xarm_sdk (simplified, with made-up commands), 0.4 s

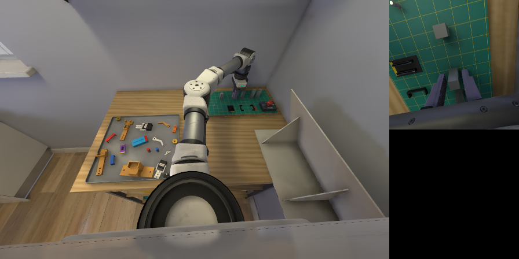R 861 -283 49, 0 0 -100, 100 0 0, 30. Base. Head -3 54. Camera 243 -4 570, 58 -3 -81, -6 -100 0
arm.set_servo_cartesian([861.4, -283.2, 49.2, 179.9, -0.1, 90.0])
arm.set_gripper_position(233)
base.move(0.0, 0.0, 0.0)
head.move(-3.3, 54.4)

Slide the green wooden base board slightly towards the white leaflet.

arm.set_servo_cartesian([861.5, -283.5, 49.3, 179.9, 0.0, 90.0])
arm.set_gripper_position(1)
base.move(-0.2, 0.3, 0.0)
